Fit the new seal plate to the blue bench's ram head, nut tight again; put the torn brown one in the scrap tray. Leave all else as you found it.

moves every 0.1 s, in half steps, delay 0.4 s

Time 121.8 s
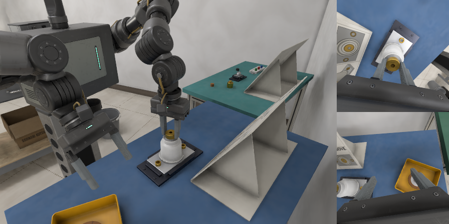C530 R464585336550580467445500417094e390506319 L497597386500600500423500563035e491503446

L500498500500576500500
hold
hold
hold
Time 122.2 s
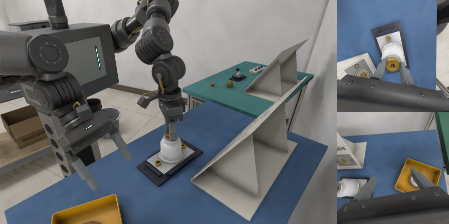C530 R464585336550580467445500417094e390506319 L497597386500600500495500600035e489502446

L500498500500500500511
hold
hold
hold
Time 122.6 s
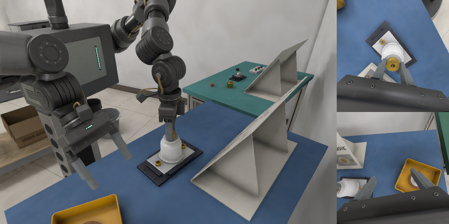C530 R464585336550580467445500417094e390506319 L497597386500600500518500598035e489501446

L500500500500492500500
L500500500500454500500
L500500500500412500500
L500500503500386500500
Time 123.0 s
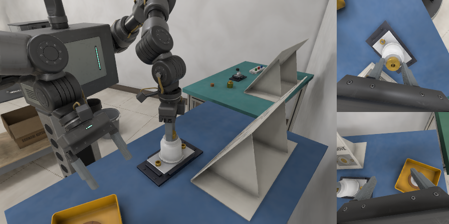C530 R463585336550580467445500417094e390506319 L497597386500600500518500598046e489501446

L501500502500380500500
L501500502500378500500
L500502500500378500500
L500500500500378500500
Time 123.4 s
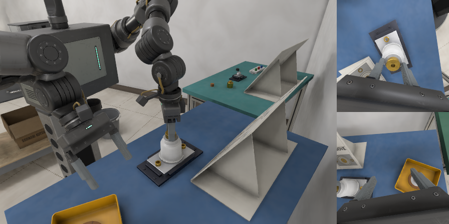C530 R463585336550580467445500417094e390506319 L497597386500600500469500595046e491504446

L498500501500380500500
L498500501500380500500e507514499
L500500500500380500500e499500498
L500500500500378500500e496498495
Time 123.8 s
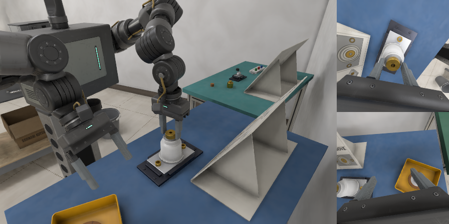C530 R463585336550580467445500417094e390506319 L497597386500600500409500541046e495509447

L498500501500380500500e500504497
L498500501500380500500e500500500
L501500502500378500500e499498498
L501500502500380500500e500500500
